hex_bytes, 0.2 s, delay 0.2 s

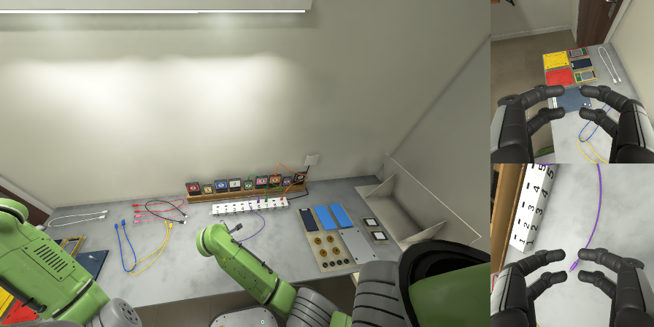R -85 734 297, 5 91 41, 52 33 -79, 16, tips 18 -16 131, 18 16 131, -18 16 131, -18 -15 131. L -630 479 155, -64 77 7, 12 0 99, 20, tips 19 18 131, 18 -18 131, -18 -18 130, -18 18 130. Base. Camera 808, 0 69 72, 100 0 0

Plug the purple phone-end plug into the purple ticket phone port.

7FD80882068176A9EEDF8800800800800800800800800800800800800800800800800800800D7C800800800800800800800800800800800800800800800
